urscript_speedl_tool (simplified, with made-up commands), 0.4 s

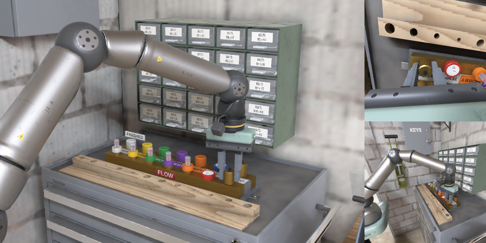R 117 441 1037, 0 100 0, -93 0 36, 27. Camera 493, 0 28 96, 100 0 0

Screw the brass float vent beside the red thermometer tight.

speedl(in_tool([0.000, 0.000, 0.000, 0.00, 0.00, 0.02]), a=5)
rq_move(157)
